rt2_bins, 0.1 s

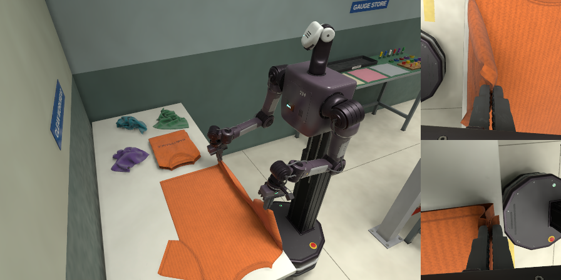R 410 -265 869, -17 0 -99, -99 1 17, 4. L 409 234 978, 20 -1 -98, 98 0 20, 3. Base. Camera 911 842 1921, -30 -74 -60, -92 39 -3

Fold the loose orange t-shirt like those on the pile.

0 132 128 127 129 134 128 255 139 128 125 128 132 128 255 128 128 128
